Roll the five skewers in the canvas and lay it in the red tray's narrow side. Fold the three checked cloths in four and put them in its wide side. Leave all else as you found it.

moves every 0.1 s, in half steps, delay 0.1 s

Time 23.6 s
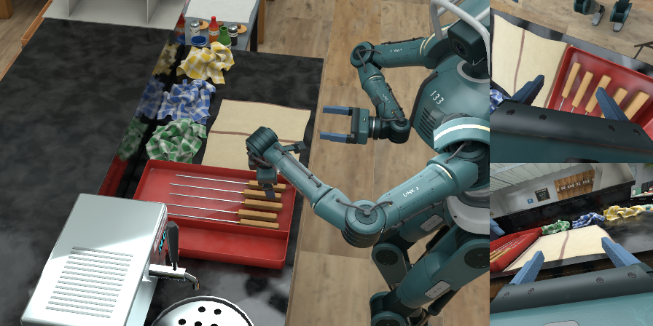C542 R555825656401500514514500599110e594813721 L516820593514591540498540409099e562784521

L481484496470508511500e479460534
L482482495472506513500e483466532
L483482493475504512500e490464525
L486482493479504510500e494464520
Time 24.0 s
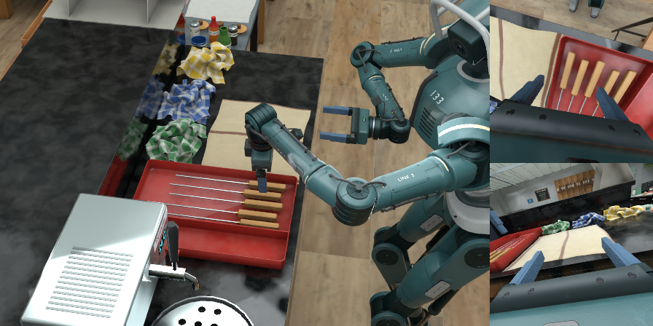C542 R554825656401500514514500599110e594813721 L512817593507598517489518402099e558775529

L488482492483504508500
L490484493487502505500
L492490494489500505500
L494492498493500503500
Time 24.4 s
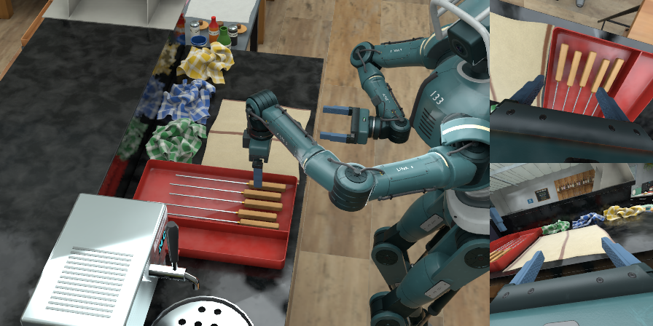C542 R555825656401500514514500599110e594813721 L509813591502600503486503401099e556769533

hold
L500500500
hold
hold
L497512501
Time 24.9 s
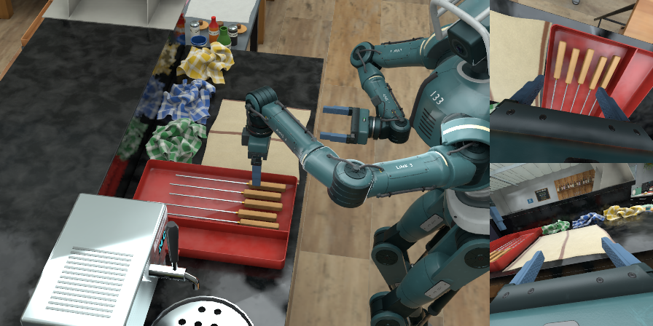C542 R555825656401500514514500599110e594813721 L508812591501600500486500401099e556768534

L496526502
L496536502499500502500
L493540503
L493540503
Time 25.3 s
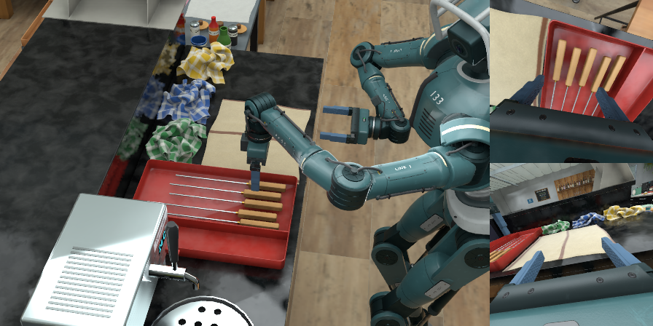C542 R555825656401500514514500599110e594813721 L508818591500600500486499401099e556771534

L493540503502502501500e500510500
L494534501
L494526501
L499518502
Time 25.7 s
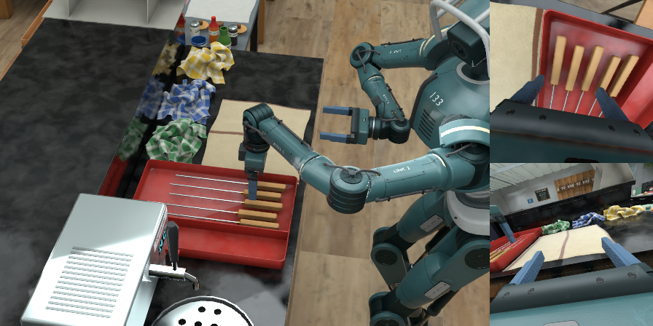C542 R555825656401500514514500599110e593814721 L506826591499600500485500401099e555773534

hold
L500500500
hold
L498500499
L499506497
L499512494
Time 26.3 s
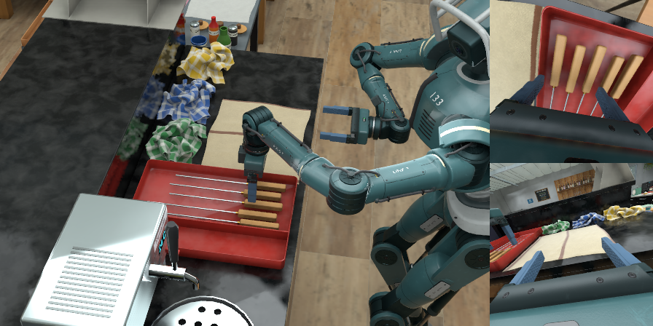C542 R555825656401500514514500599110e593814721 L506828591499600500485500401099e555775535

L499516494
L499518497
L500518500
L500520500
